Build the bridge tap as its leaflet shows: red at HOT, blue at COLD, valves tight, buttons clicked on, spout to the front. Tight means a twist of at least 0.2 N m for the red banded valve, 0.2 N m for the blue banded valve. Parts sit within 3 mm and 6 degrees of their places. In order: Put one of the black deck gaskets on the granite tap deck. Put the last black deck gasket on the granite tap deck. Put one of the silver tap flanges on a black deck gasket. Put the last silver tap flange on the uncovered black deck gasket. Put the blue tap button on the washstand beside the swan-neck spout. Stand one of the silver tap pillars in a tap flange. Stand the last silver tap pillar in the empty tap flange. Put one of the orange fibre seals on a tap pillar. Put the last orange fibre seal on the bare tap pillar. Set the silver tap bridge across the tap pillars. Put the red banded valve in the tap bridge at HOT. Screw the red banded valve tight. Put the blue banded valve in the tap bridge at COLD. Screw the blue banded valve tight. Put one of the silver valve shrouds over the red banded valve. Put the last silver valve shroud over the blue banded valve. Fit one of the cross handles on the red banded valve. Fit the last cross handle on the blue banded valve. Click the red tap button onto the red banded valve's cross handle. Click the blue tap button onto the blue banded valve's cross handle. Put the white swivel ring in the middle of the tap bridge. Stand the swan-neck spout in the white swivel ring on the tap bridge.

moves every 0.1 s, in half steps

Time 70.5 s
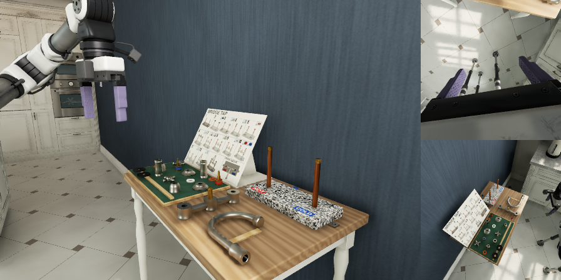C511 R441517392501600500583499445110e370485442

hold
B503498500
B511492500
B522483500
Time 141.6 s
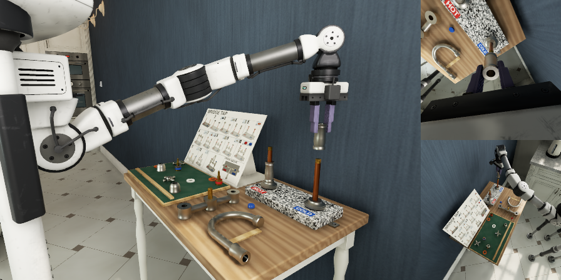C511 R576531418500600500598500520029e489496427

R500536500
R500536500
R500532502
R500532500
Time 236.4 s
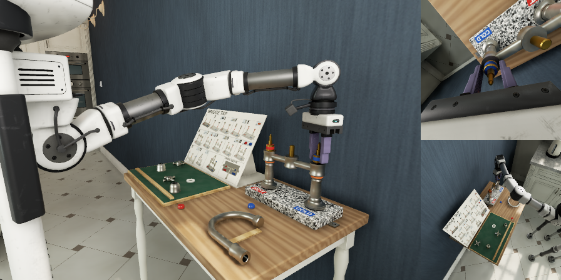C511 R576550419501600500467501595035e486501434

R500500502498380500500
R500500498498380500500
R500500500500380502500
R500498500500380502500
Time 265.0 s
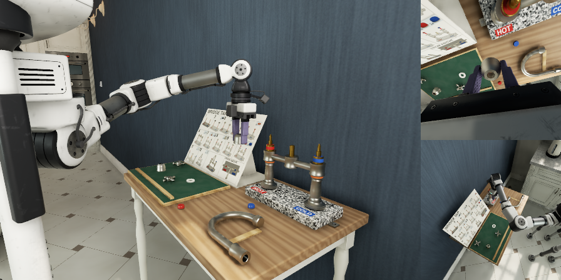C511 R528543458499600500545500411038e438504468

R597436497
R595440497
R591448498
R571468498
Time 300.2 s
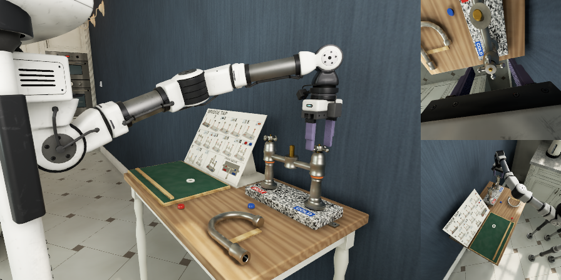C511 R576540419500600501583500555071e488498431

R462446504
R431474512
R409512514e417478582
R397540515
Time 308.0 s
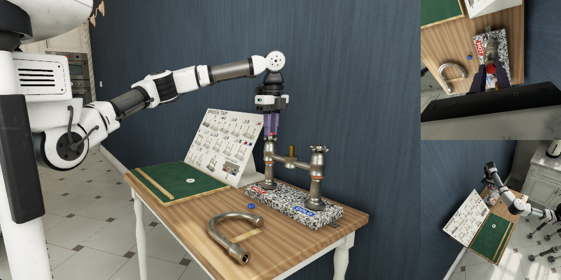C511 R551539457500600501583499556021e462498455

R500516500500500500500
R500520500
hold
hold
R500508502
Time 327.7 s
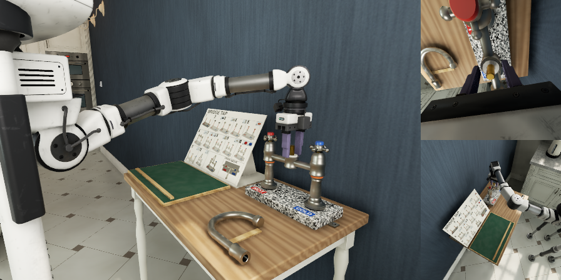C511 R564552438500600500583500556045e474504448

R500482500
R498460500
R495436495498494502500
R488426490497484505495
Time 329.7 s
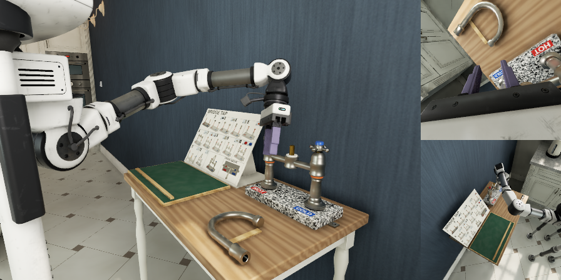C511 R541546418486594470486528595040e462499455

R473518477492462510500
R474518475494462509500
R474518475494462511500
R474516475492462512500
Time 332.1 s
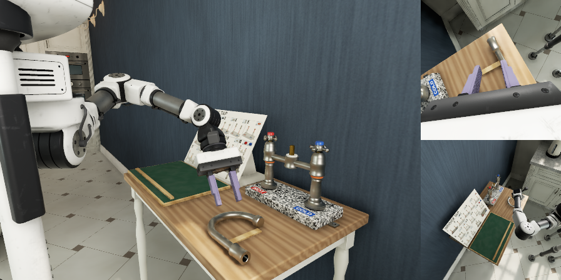C511 R511568390525581447406508468040e423499468

R477532478494462509500e489464488
R478538482494462509500e499466484
R483542485496472509500e504490497
R488540492497482505500e510500498
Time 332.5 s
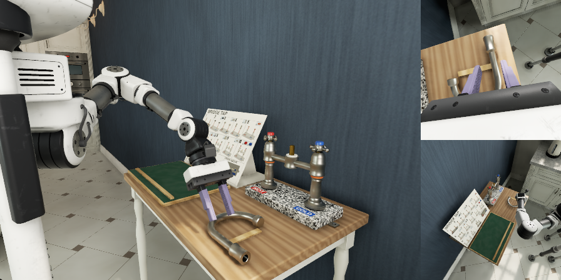C511 R507576386531581451415501447040e422493466

R495526495498492502500
R498510498
hold
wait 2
R500514500500498500500
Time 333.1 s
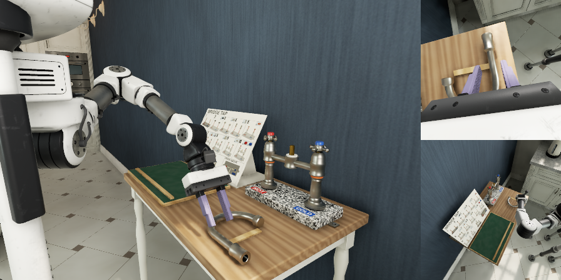C511 R507578386532581451416500445040e423493466

R500528500
R500546500
R500554500
R500548500
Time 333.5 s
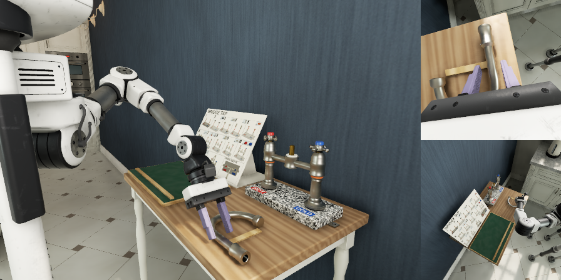C511 R507588386532581451417500445040e428494466

R500532500
R498516500
hold
hold
R500500500500500500460
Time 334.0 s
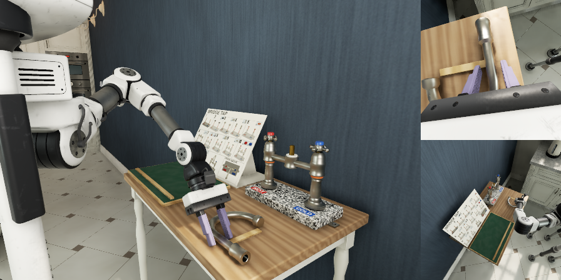C511 R507590386533581451417500445040e430495466

hold
hold
hold
hold
hold
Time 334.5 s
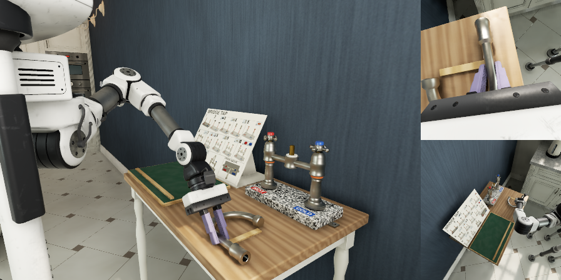C511 R506590386533581451417500445019e430495466

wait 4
R500496502504500509500
R500490500508500519500
R500482500512500528500
R502478498513500534500
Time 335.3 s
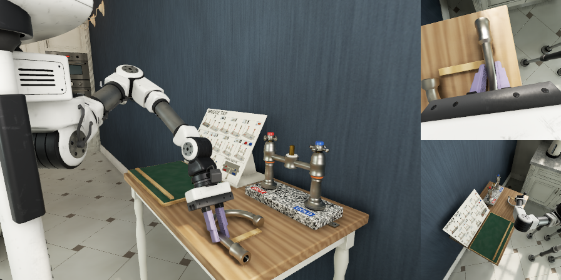C511 R506589386523586455417493444019e434492464

R502474498516500538500
R504472497516500538500e560486475
R505472497516500538500e560508484
R507470496514500538500e564516483
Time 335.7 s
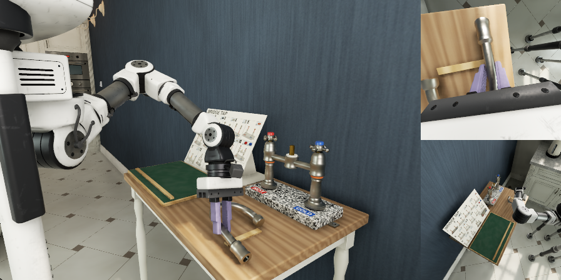C511 R507584385499594465421478443019e445490460

R509472496514500538500e570506472
R511474496516500538500
R513476493516502538500
R515478493516502538500
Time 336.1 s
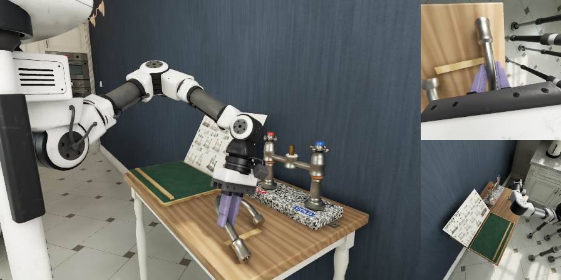C511 R509579385473593474429463440019e460491453

R517480492516500538500
R517482494516500538500
R519482494516500538500
R519482494516502538500
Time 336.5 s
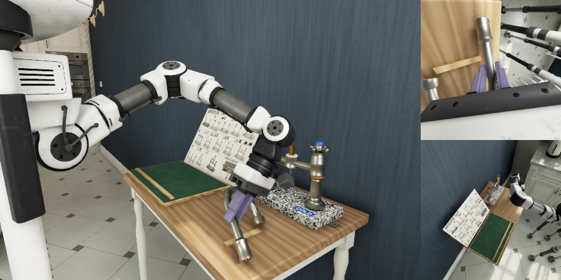C511 R512575383449585484441452435019e474493443

R516482499515510532500
R509480506511518524500
R503478514507528513500
R498476521503538504500
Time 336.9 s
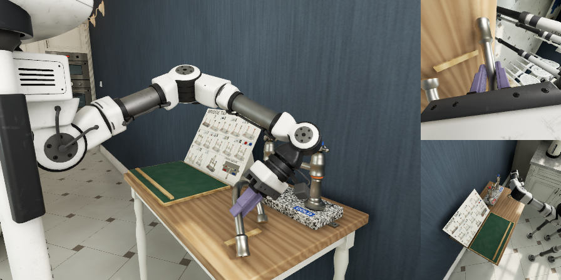C511 R515572384434575497443447438019e484496435

R499476523502542500500
R499478523502542500500
R502478520502540500500
R502478522502540500500
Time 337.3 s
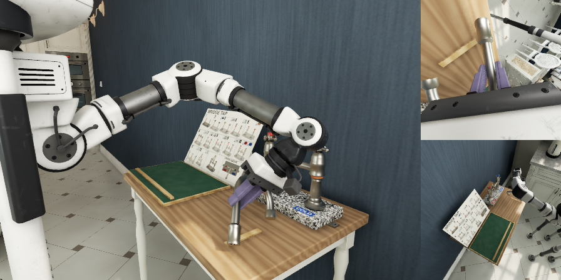C511 R515567389436575516427447457019e485494432

R504478522502542500500
R504480522500542498500
R506478521500542498500
R506476521502540500500
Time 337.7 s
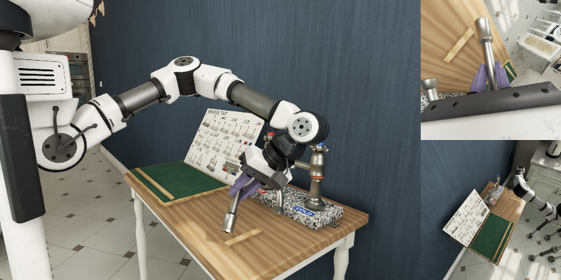C511 R515564393444575534417447480019e484490430

R508476521502540500500
R508476521500542500500
R511476522500542498500
R511474522502540498500
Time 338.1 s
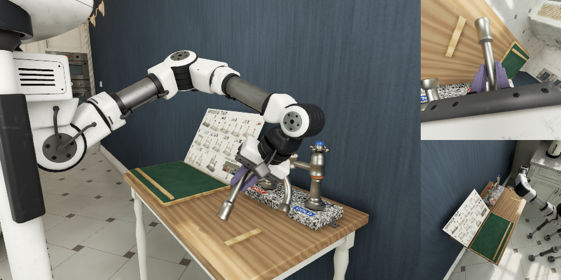C511 R517559397456575549415447505019e482487430

R513474522502540498500
R513474522502540500500
R513474522502542498500
R513474522501542496500
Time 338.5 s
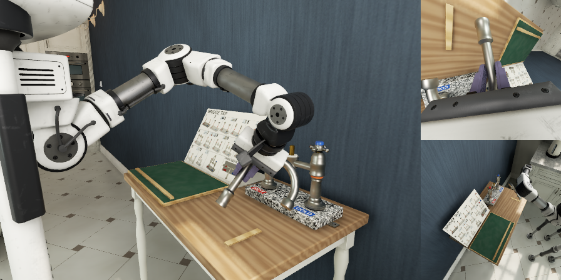C511 R520554402472575560420447529019e479482431

R515474522499540496500e472490524
R517476521499540496500e477510535
R517476521499540494500e473510536
R516476519500540492500
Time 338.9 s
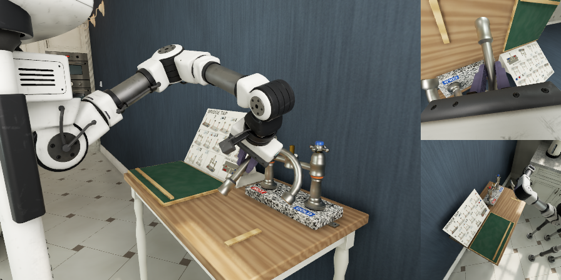C511 R523549406492576565430449551019e473482437

R516476517500540492500e462494532
R517476515498540490500e464514544
R518478517496540491500e461518547
R518478517496540491500e454514544
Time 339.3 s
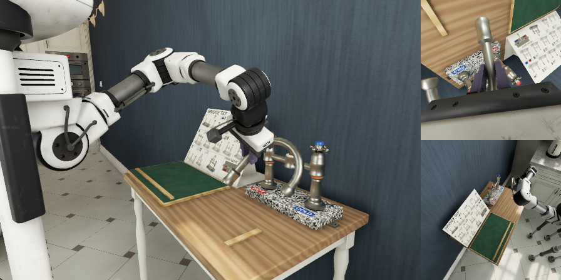C511 R527545409515576563445454570019e466484445

R517478515498540490500e457528548
R517478513496540491500e455538552
R517478515494540491500
R517476515494540491500
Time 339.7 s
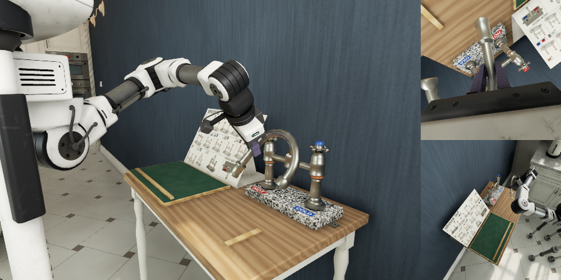C511 R530541412537576553465458584019e456489455

R517476513494540491500
R517478511494540491500
R517478511492538491500
R515478511493540493500
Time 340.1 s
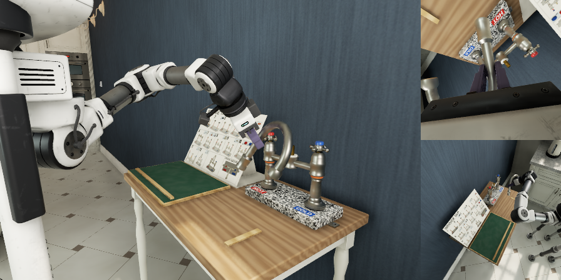C511 R534536415554575538488463592019e444494462

R515478511491540494500
R515478511491540494500
R517478511491540494500
R514478509491540496500
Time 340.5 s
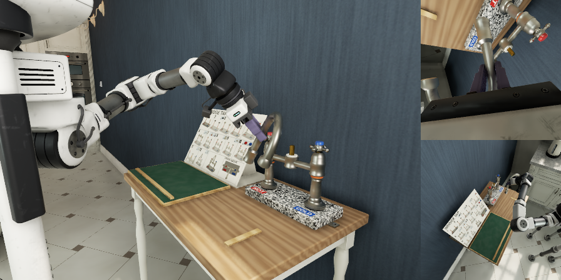C511 R537532417564575517513468594019e434503468

R514480507491540496500
R514478507489540496500
R512480508489540496500
R512478510489540496500
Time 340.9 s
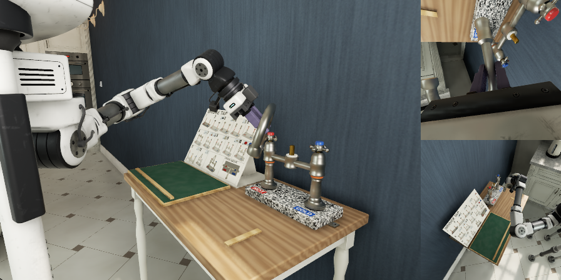C511 R540528418568573493538473588019e429513471

R512478510487540498500
R515474511487540498500
R515474513485540499500
R518470517483538497500
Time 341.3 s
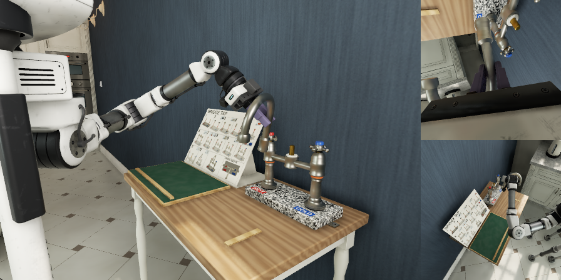C511 R543523421563571469561479576019e431522472

R525464523477534499500
R533456534473530499500
R541454541468526502500
R550458543468522502500
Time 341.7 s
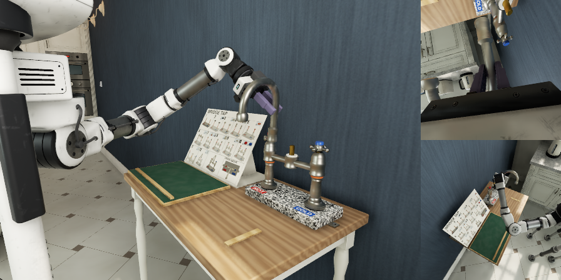C511 R549515427553563444577491563019e442527470

R560472545474514501500
R568488545484508501500
R560510535
R545522519498500500500
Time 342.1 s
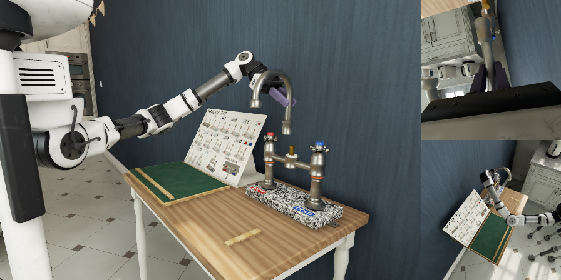C511 R562512436547555432582500557019e456525464

R522520508
R507506503
hold
hold
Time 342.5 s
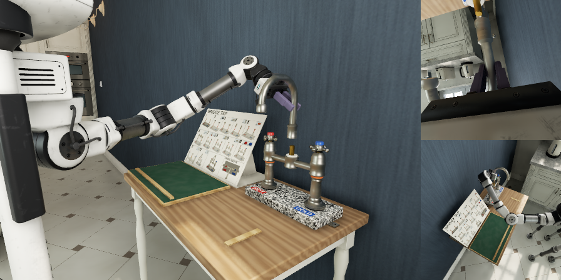C511 R565515437548555432582499557019e458526464

R500498500498500502500
R500500500
R501510496496500501500
R501522494494498499500
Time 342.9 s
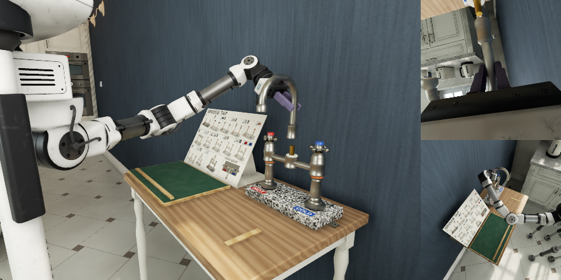C511 R565516437548555432582500557019e458527463

R499530496494498499500
R500530498
R500530500
R500534500498500502500
